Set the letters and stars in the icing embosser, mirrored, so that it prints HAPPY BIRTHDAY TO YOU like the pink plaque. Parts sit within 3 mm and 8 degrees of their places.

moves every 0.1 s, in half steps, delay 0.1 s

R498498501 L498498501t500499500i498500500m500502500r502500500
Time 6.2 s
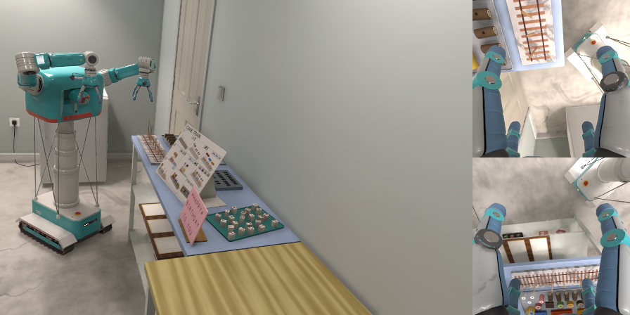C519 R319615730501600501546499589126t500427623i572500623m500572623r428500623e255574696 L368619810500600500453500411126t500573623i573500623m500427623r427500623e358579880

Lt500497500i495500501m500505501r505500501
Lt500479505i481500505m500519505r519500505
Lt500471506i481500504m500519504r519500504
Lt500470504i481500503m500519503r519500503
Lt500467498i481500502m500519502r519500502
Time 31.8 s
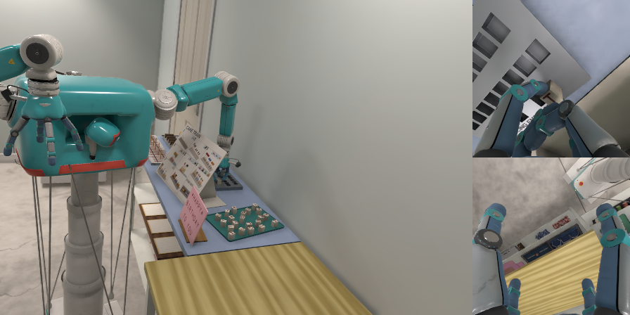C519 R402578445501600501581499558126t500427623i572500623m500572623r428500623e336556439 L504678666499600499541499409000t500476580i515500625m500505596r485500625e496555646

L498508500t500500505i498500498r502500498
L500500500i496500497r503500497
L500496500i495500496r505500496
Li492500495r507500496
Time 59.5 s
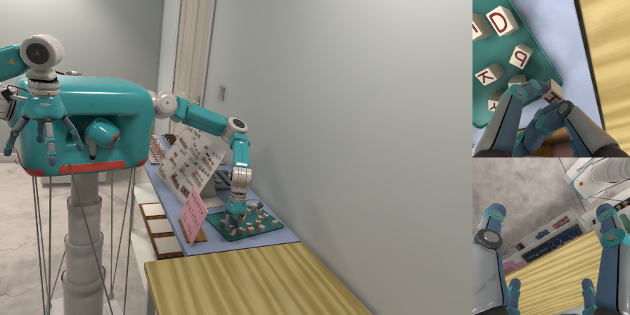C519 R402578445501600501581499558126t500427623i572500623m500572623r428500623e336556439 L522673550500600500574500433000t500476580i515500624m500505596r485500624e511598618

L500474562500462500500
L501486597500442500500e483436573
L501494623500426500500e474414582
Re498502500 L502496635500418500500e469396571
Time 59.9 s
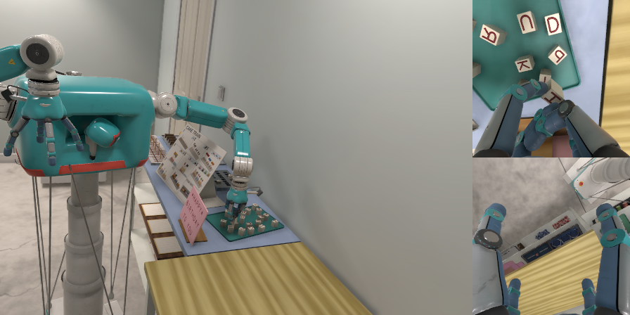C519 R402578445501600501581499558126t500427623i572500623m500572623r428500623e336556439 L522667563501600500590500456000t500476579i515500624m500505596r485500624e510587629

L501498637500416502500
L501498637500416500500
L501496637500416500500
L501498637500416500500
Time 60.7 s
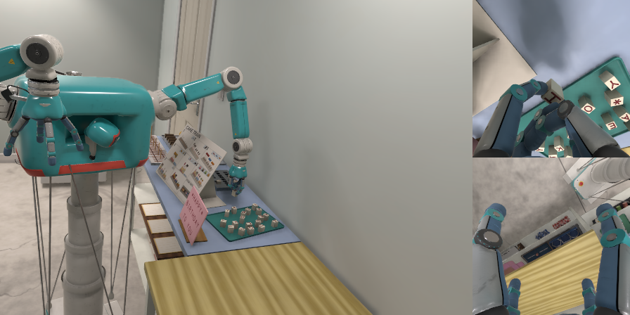C519 R402578445501600501581499558126t500427623i572500623m500572623r428500623e336556439 L522667622500600500569500573000t500476579i515500624m500505596r485500624e498547638

L502498627502424500500
L500500629500422500500
L498502632500418500500
L498506628500420500500
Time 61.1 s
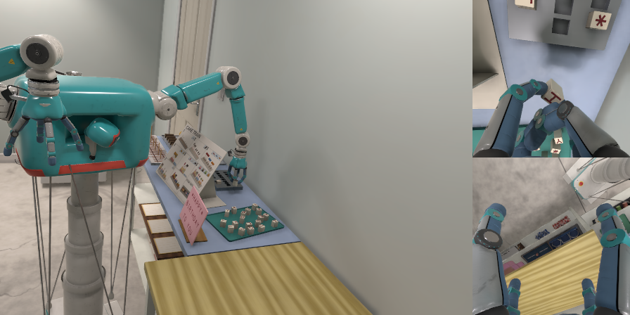C519 R402578445501600501581499558126t500427623i572500623m500572623r428500623e336556439 L524667651500600501516499599000t500476580i515500624m500505596r485500624e496547642

L499508618500426500500
L500514586500446500500
L499518550500468500500
L498522522500486500500
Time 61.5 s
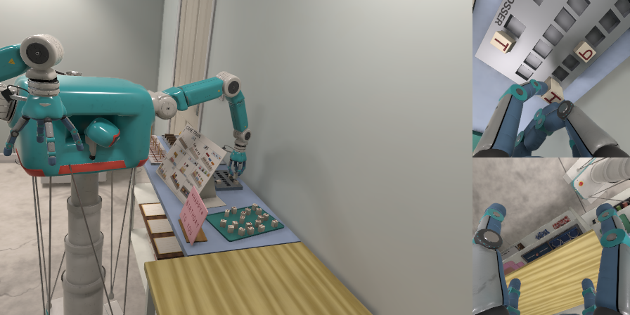C519 R402578445501600501581499558126t500427623i572500623m500572623r428500623e336556439 L524669675500600501464499593000t500476580i515500624m500505596r485500624e498556645

L497526506
L498520500
hold
hold
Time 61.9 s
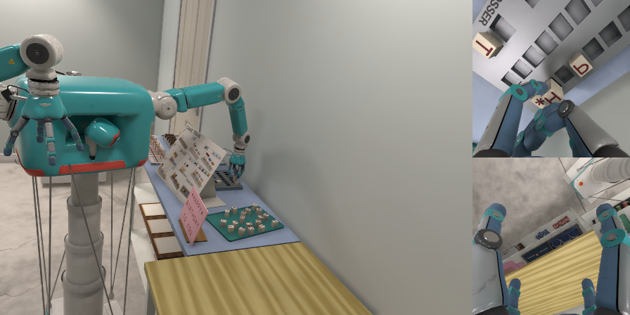C519 R402578445501600501581499558126t500427623i572500623m500572623r428500623e336556439 L524675678499600501459499591000t500476579i515500624m500505596r485500624e499561646

hold
L500502500500498498500
L500506500500498496500
L500508500
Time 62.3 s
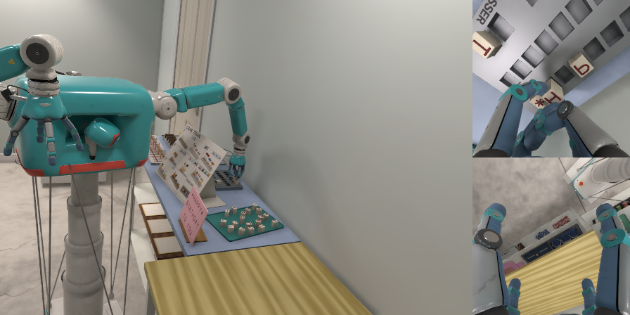C519 R402578445501600501581499558126t500427623i572500623m500572623r428500623e336556439 L524675678500600501458499591000t500476580i515500624m500505596r485500624e499561646

L500510500
L500514500498500500500
L498516500
L498514502
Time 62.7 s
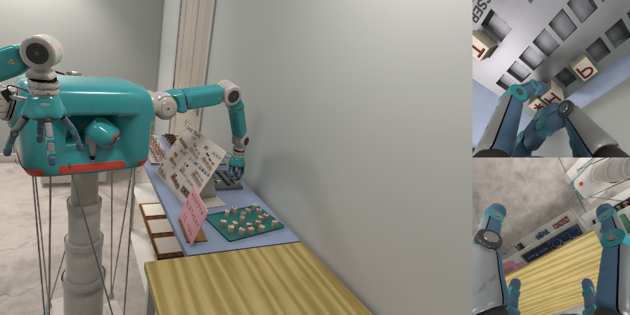C519 R401578445501600501581499558126t500427623i572500623m500572623r428500623e336556439 L524678678501600500458500591000t500476579i515500624m500505596r485500624e499564646

L500512502
L500504500i497500499r503500498
L498498500i495500498r504500497
Li494500497r506500496
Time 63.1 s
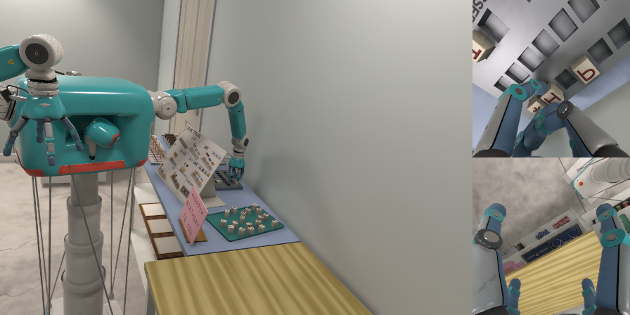C519 R401578445501600501581499558126t500427623i572500623m500572623r428500623e336556439 L524679678501600500458500591000t500476580i516500624m500505596r484500624e499565646

Li492500495r509500495
Li490500494r511500495
Li489500494r514500494
Li504500500r496500500
Li507500501r492500500
Li509500500r492500499
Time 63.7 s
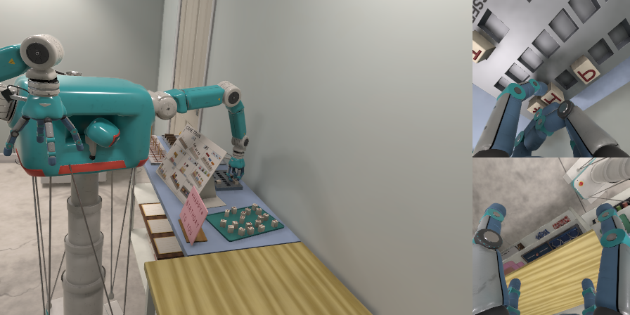C519 R402578445501600501581499558126t500427623i572500623m500572623r428500623e336556439 L524679678501600500458500591000t500476579i516500623m500505596r484500623e499565646

Li505500500m500507489
Li501500500r499500500
Li498500500r502500501
Lr503500501
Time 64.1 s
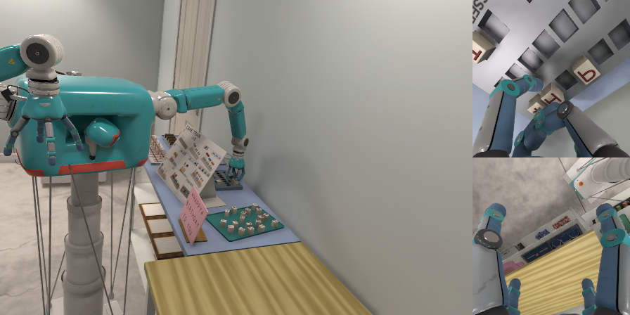C519 R402578445501600501581499558126t500427623i572500623m500572623r428500623e336556439 L524679678501600500458500591000t500476580i522500623m500505596r477500623e499565646

Li498500500
hold
hold
L500478500
L502460498500502500500
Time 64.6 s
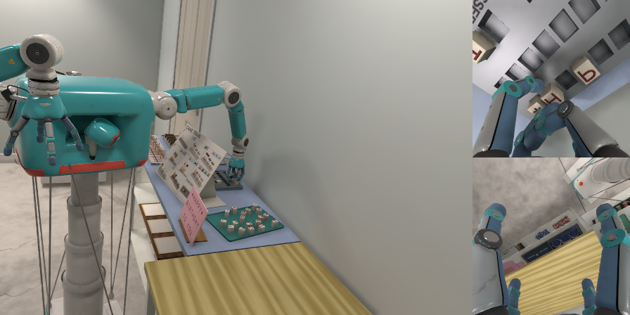C519 R402578445501600501581499558126t500427623i572500623m500572623r428500623e336556439 L524679678501600500458500591000t500476580i520500623m500505596r480500623e499565646

L507452487500506500500
L517454467500512500500
L536464437500524500500
L550476410500536500500
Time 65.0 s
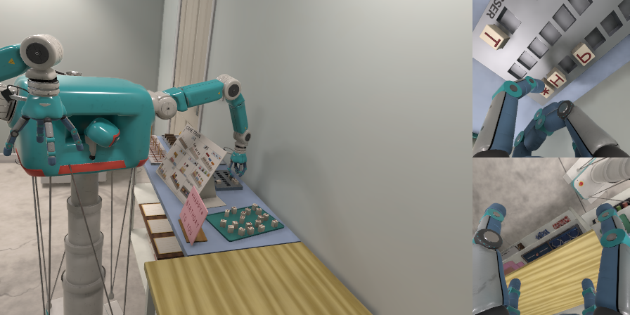C519 R402578445501600501581499558126t500427623i572500623m500572623r428500623e336556439 L526670674501600500462500593000t500476580i520500623m500505596r480500623e498556645

L556486393500544500500
L555494385500546502500
L553498382500546500500
L551500382500546500500
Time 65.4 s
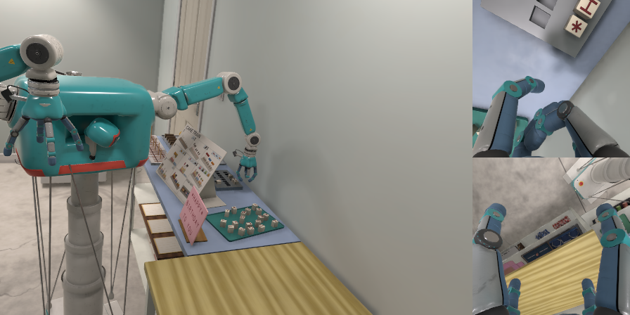C519 R402578445501600501581499558126t500427623i572500623m500572623r428500623e336556439 L537667651501600500492500600000t500476580i520500623m500505596r480500623e498553643

L549500382500546500500
L547498382500546500500
L545500380500546500500
L545502382500544500500e531556469
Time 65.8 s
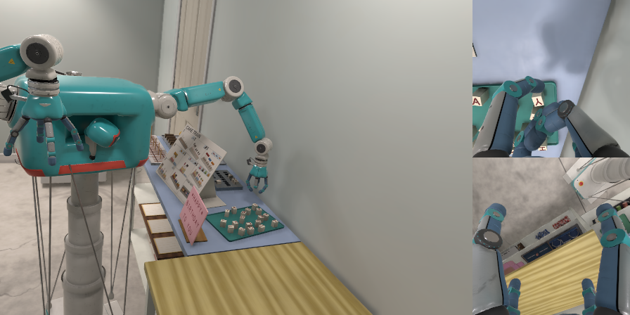C519 R402578445501600501581499558126t500427623i572500623m500572623r428500623e336556439 L548667625500600500527500596000t500476579i520500623m500505596r480500623e502560641

L542504389500542500500
L537506401500538500500
L522512436500526500500
L511516467500514498500
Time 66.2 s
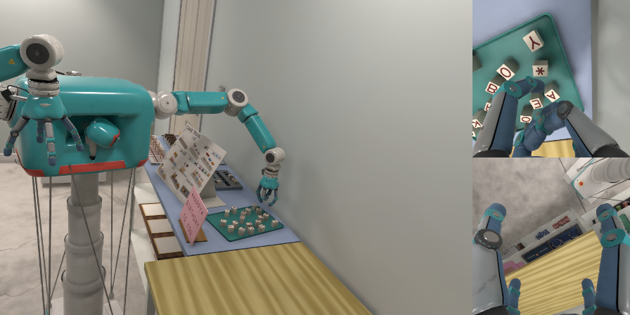C519 R402578445501600501581499558126t500427623i572500623m500572623r428500623e336556439 L558668600500600500556500583000t500476580i520500623m500505596r480500623e509573633

L503520488
L500520498500500500500
L498514502
hold
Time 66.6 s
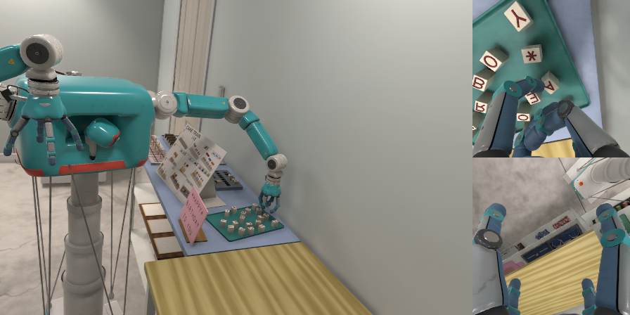C519 R402578445501600501581499558126t500427623i572500623m500572623r428500623e336556439 L559673596500600500561500579000t500476580i520500623m500505596r480500623e510578629

hold
hold
L498508500
L496522500
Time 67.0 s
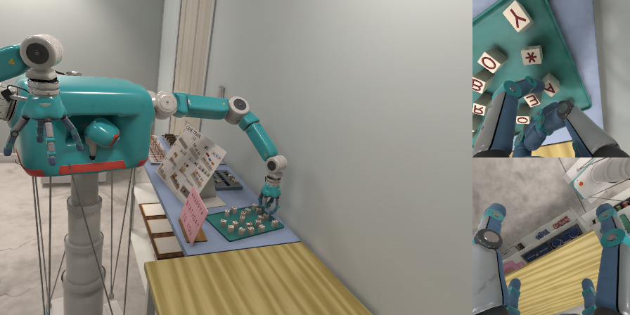C519 R402578445501600501581499558126t500427623i572500623m500572623r428500623e336556439 L559674596500600500561500579000t500476580i520500623m500505596r480500623e510579629

L496526500
L498522502
L500512502
hold
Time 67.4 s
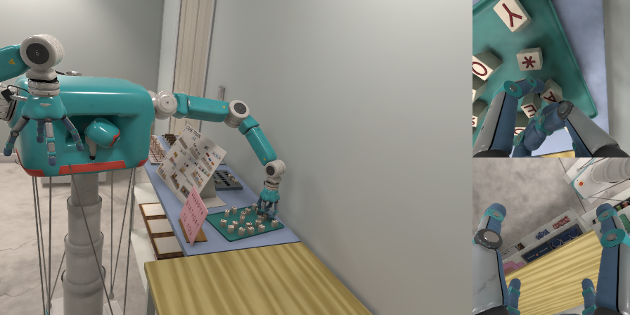C519 R402578445501600501581499558126t500427623i572500623m500572623r428500623e336556439 L559679596500600500561500579000t500476580i520500623m500505596r480500623e511582628

hold
hold
Li493500500r507500500
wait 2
Li495500499r505500499
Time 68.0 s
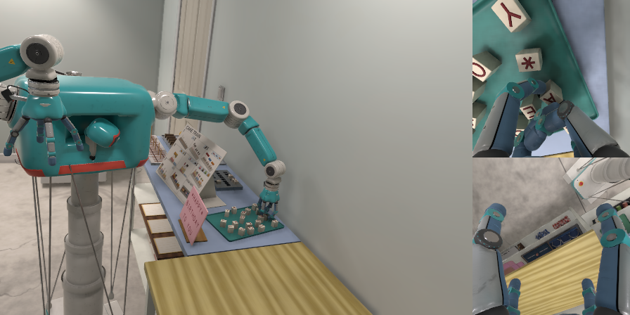C519 R402578445501600501581499558126t500427623i572500623m500572623r428500623e336556439 L559679596500600500561500579000t500476580i517500624m500505596r483500624e511583628

Li493500498r508500498
Li491500497r510500496
Li489500496r512500494
Li487500494r513500493
Li485500493r514500493
hold
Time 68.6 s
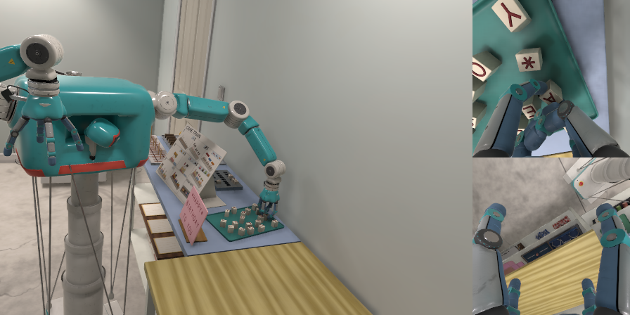C519 R402578445501600501581499558126t500427623i572500623m500572623r428500623e336556439 L559679596500600500561500579000t500476580i516500625m500505596r485500624e511583628

hold
L498478500
L498458502
L500450502
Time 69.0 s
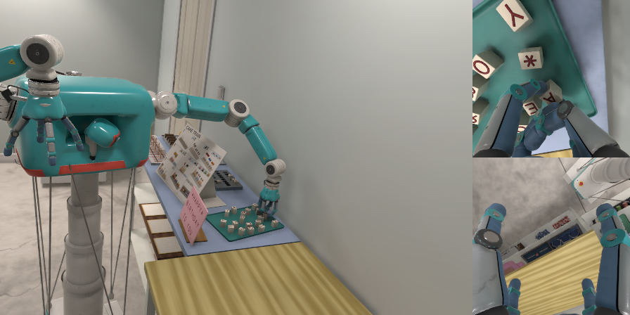C519 R402578445501600501581499558126t500427623i572500623m500572623r428500623e336556439 L559675596500600500561500579000t500476580i516500624m500505596r485500624e510579629

L497452506500498500500
L489460527500490500500
L477472556500482500500
L462486589500470500500
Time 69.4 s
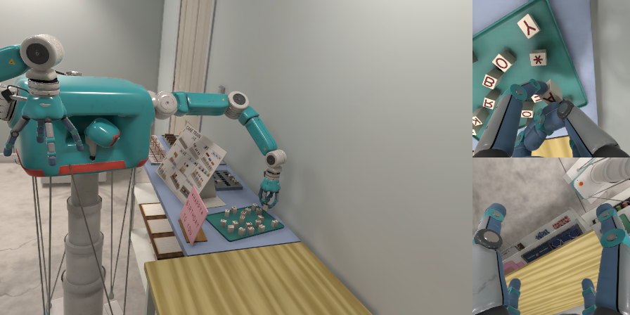C519 R402578445501600501581499558126t500427623i572500623m500572623r428500623e336556439 L557668600500600500557499582000t500476580i516500624m500505596r485500624e509573632

L454494610500462502500
L449498620500458502500
L448498624500456502500
L446498624502456502500
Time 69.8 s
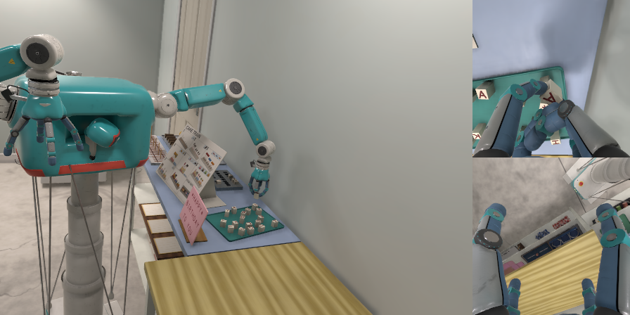C519 R402578445501600501581499558126t500427623i572500623m500572623r428500623e336556439 L547667624499600500530500595000t500476579i516500624m500506596r485500624e503561640

L446498624502458502500
L448496624500458500500
L448496624500458500500
L446500624500456502500
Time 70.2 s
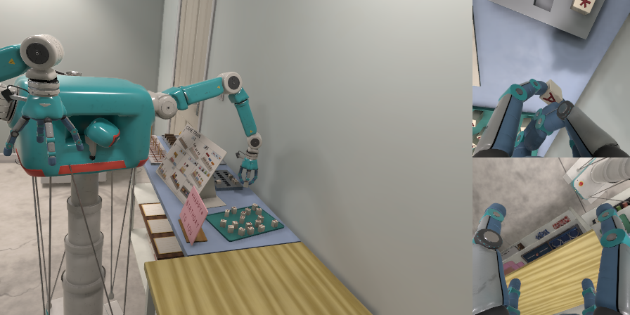C519 R402578445501600501581499558126t500427623i572500623m500572623r428500623e336556439 L535667651499600501498499600000t500476580i516500624m500505596r485500624e498553642

L449502622500456502500
L452506612500460502500
L457510596500466500500
L472514566500476500500
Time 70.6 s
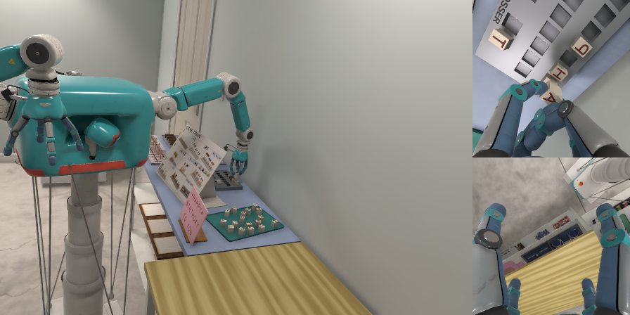C519 R402578445501600501581499558126t500427623i572500623m500572623r428500623e336556439 L524668677497600500467499594000t500476580i516500624m500505596r485500624e498555645

L485518535500486500500
L493524513
L498526504
L500518500
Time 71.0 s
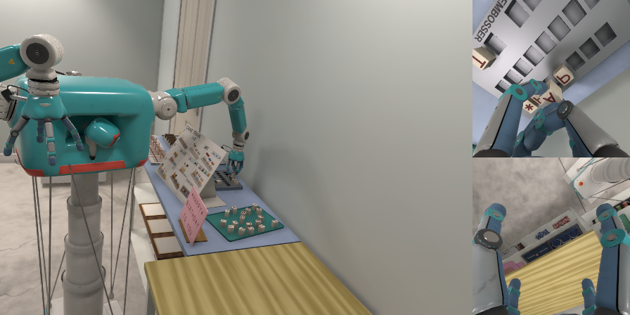C519 R402578445501600501581499558126t500427623i572500623m500572623r428500623e336556439 L521673684497600500459499591000t500476580i516500624m500505596r485500624e498562647

hold
hold
hold
L500500498
L500502498498498500500
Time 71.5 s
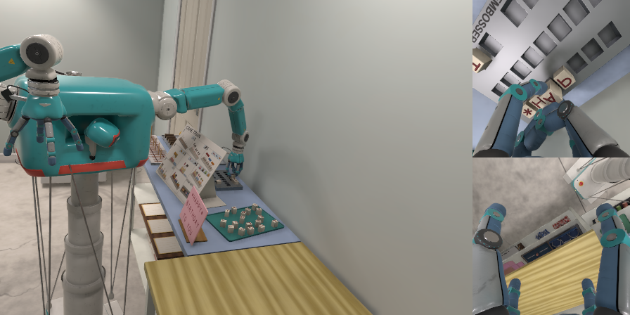C519 R402578445501600501581499558126t500427623i572500623m500572623r428500623e336556439 L521675684497600500459499591000t500476580i516500624m500505596r485500624e499564647

L500504500
L500504502
L500506500
L500510500
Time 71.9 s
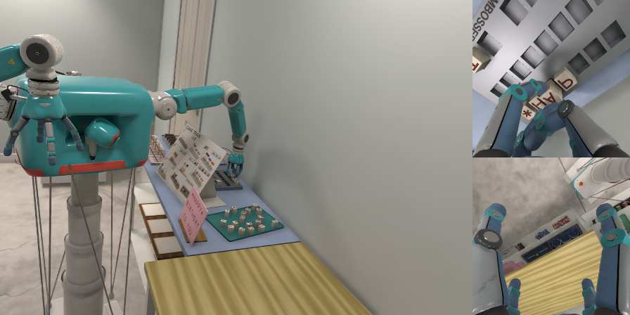C519 R402578445501600501581499558126t500427623i572500623m500572623r428500623e336556439 L522676683497600499458500591000t500476579i516500624m500505596r485500624e499565647

L500512500
L498514500
L500514500
L500512500
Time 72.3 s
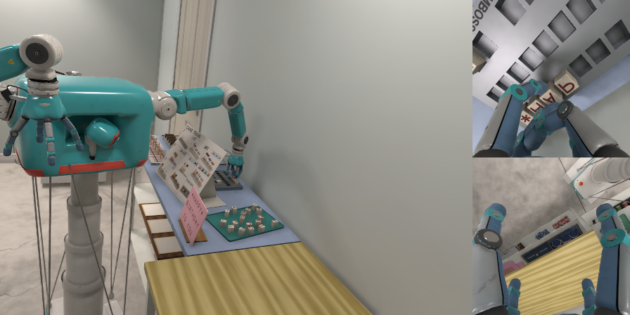C519 R401578445501600501581499558126t500427623i572500623m500572623r428500623e336556439 L522678683497600499458500591000t500476580i515500624m500505596r485500624e499567647

L500504500
L500498498i497500498r502500499
Li495500497r503500499
Li493500496r505500498
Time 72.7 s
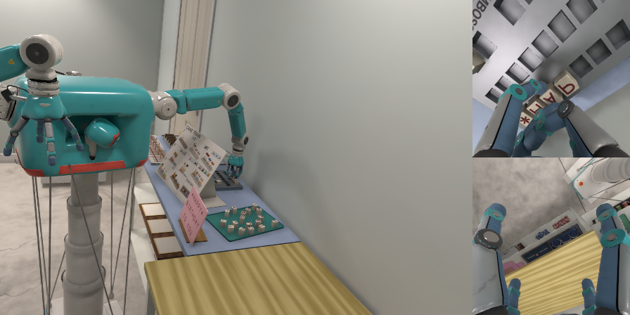C519 R402578445501600501581499558126t500427623i572500623m500572623r428500623e336556439 L522679683497600499458500591000t500476579i516500624m500505596r485500624e499568647

Li490500495r507500497
Li488500494r509500496
L500498500i496500496r502500497
Li500500498r499500498
Li503500498r496500498
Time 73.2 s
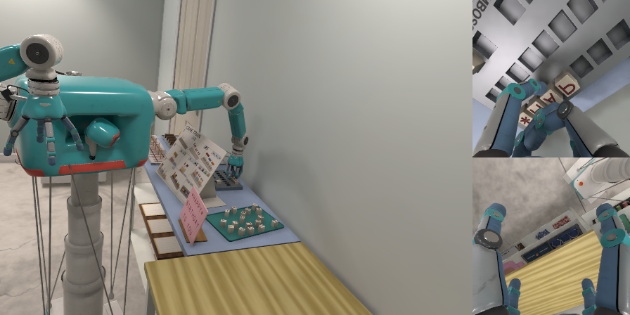C519 R402578445501600501581499558126t500427623i572500623m500572623r428500623e336556439 L522679683497600499458500591000t500476580i516500623m500505596r484500623e499568647

Li505500500r494500500
Li507500501r495500501
Li503500502r498500502
Li500500501r501500501
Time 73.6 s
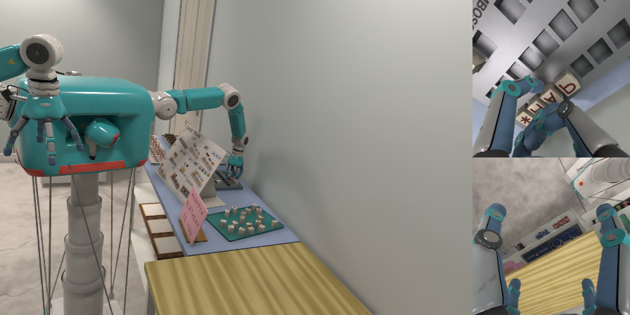C519 R402578445501600501581499558126t500427623i572500623m500572623r428500623e336556439 L522679683497600499458500591000t500476580i521500623m500505596r479500623e499568647

hold
Li498500500
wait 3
L498480500
L500460498
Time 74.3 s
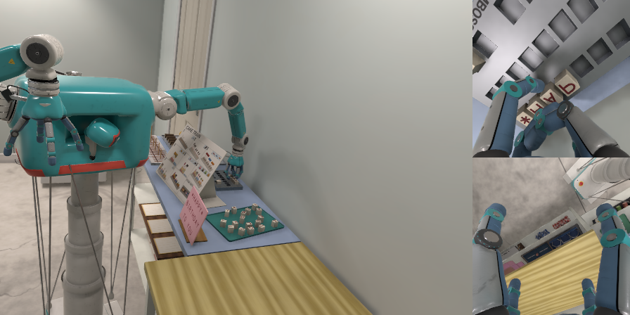C519 R402578445501600501581499558126t500427623i572500623m500572623r428500623e336556439 L522679683497600499458500591000t500476580i520500623m500505596r480500623e499568647

L507452485500504500500
L513454463500510500500
L527464428500518500500
L536476397500524500500
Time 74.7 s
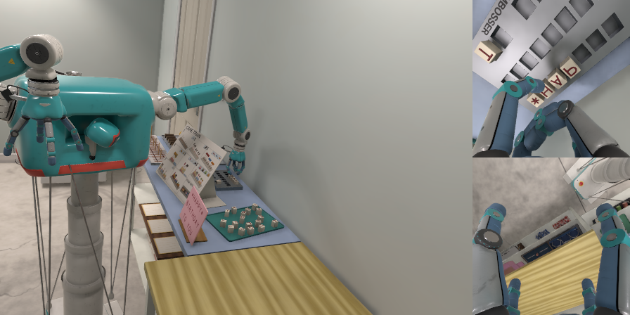C519 R402578445501600501581499558126t500427623i572500623m500572623r428500623e336556439 L523670679498600499461500592000t500476579i520500623m500505596r480500623e498558646

L539486377500528498500
L534494369500530498500
L524498366500530500500
L514500365500530500500
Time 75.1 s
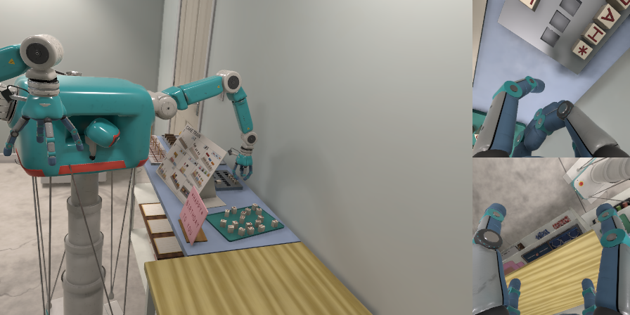C519 R402578445501600501581499558126t500427623i572500623m500572623r428500623e336556439 L531667653498600500481500598000t500476580i520500623m500505596r480500623e497551643

L511498362500528500500
L507498362500528498500
L505498362498528498500
L503498364498528500500
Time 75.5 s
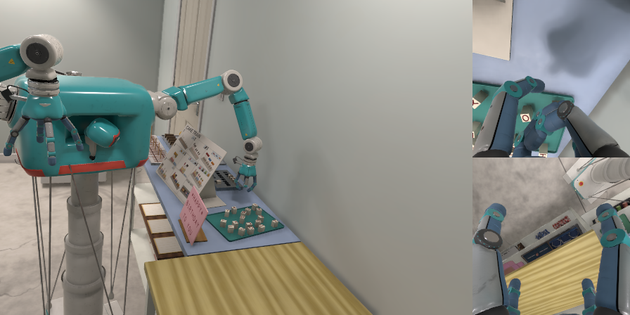C519 R402578445501600501581499558126t500427623i572500623m500572623r428500623e336556439 L533667623498600501503499600000t500476580i520500623m500505596r480500623e499553641

L499498363500528500500e527560486
L497500363500528498500e533566473
L497500361498528498500e536574459
L494502365500528498500e535582451
